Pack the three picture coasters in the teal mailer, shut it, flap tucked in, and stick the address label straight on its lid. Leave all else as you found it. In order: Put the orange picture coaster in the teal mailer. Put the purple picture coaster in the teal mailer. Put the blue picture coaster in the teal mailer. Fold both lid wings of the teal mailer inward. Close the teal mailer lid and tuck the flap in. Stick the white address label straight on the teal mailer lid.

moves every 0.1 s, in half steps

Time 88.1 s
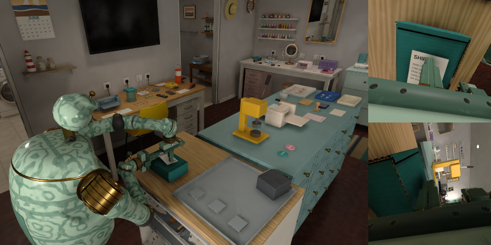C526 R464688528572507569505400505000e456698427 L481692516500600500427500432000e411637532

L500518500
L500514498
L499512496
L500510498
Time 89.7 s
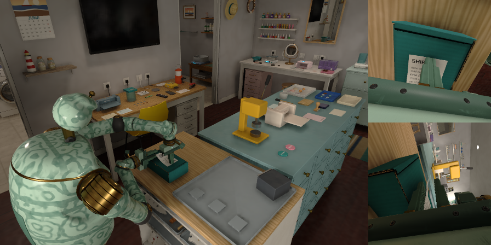C526 R459686530572507569505400505020e453697430 L481695516500600500427500432000e411639531

R465496506 L500502498
R462498482 L498490500
R462498458 L491480508
R467496441 L482472515
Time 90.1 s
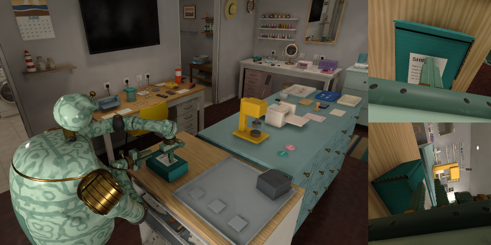C526 R452686528572508569506400506020e448699429 L481693516500600500427500432000e410638532

R492500432 L476478525
R530502430 L475490529
R558500429e555514433 L480506522
R568500429e563508432 L488518512
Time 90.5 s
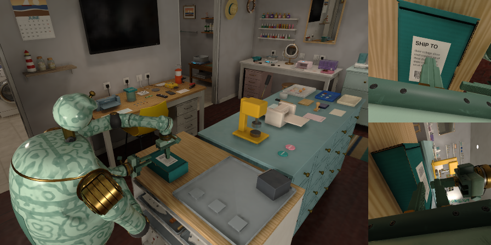C526 R454686514572508569506400505020e454703416 L476690522500600500427500432000e405637537

R568500429e562504428 L494522503
R568500429e558500425 L498522502
R571494430e558494425 L498514502
R573488434e558486427 L498506500
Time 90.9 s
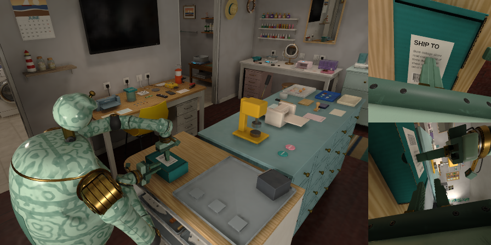C526 R470685497571508570506400505020e467703400 L475695523500600500427500432000e405639537

R577482441e559478431 L498498500
R580474447e560470436 L494484503
R581468451e558466441 L486474513
R579464455e555460443 L474476527
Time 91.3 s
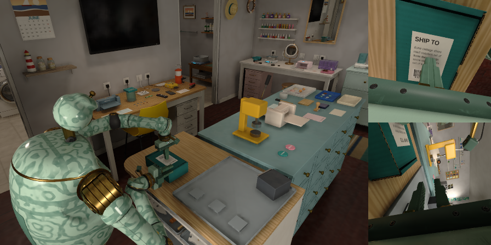C526 R485681486571508569506400505020e480697386 L474693524500600500427500432000e403638539

R576464458e551454444 L471492532
R570466461e545452447 L478508524
R552476470e531462460 L486520513
R524488486e513482481 L493524507
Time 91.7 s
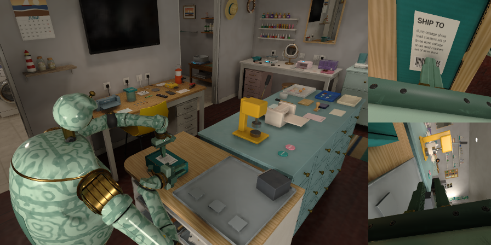C526 R502673477572508569505400505020e490688374 L468693529500600500427500432000e398639542

R506496497e502496498 L496518503
Re500502502 L498508500
hold
hold
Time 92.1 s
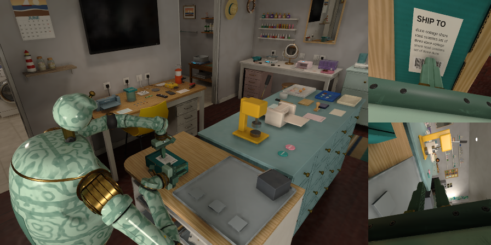C526 R503673476572508569505400505020e490687374 L468695530500600500427500432000e398640543

hold
hold
hold
R498502500
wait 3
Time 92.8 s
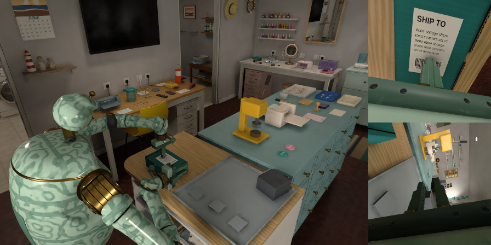C526 R502673476572507569505400505020e490687374 L468695530500600500427500432000e398640543

R500500500500500500540 L498484500500500500540
R500500500500500500540 L494460503500500500540
R500498500500500500540 L485438509500500500540
R500498498500500500540 L470430516500500502540
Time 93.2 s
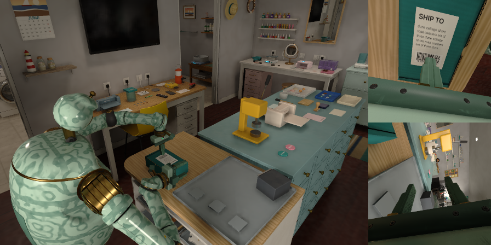C526 R503673476572508569505400505062e490687374 L467687531501600500427500432000e396635544

R498500500500500500540 L452436529500500502540
R498500500500500500518 L436446542500500500540
L427452548500500500540
L425454548500500502540
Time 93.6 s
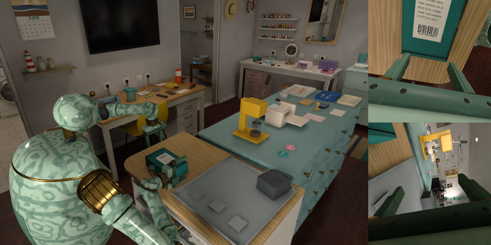C526 R503673477572508569505400505110e490687374 L454674539501600500427501432080e384627550

L425456548500500502530
L427456546
L434460542
L447468534
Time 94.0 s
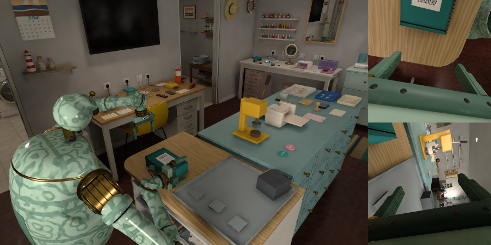C526 R503673476572507569505400505110e490687374 L441666547501600500427501432110e369622554

L469482520
hold
hold
hold
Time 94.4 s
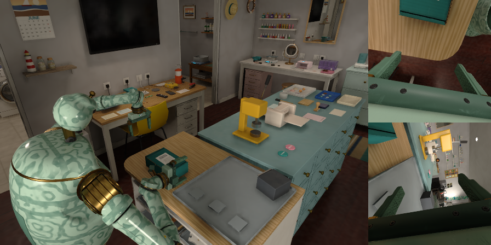C526 R503673476572508569505400505110e490687374 L435663551501600500426500432110e365621555

hold
hold
hold
hold
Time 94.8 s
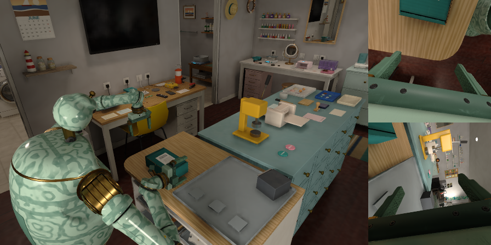C526 R503673476572508569505400505110e490687374 L435663551500600500427500432110e365621555

hold
hold
hold
hold
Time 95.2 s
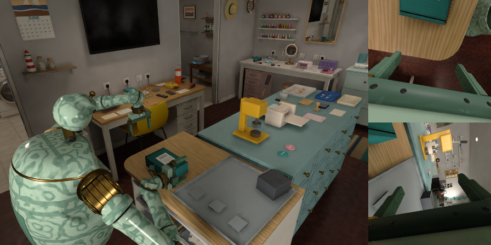C526 R503673476572508569505400505110e490687374 L435663551500600500427500432110e365621555

done
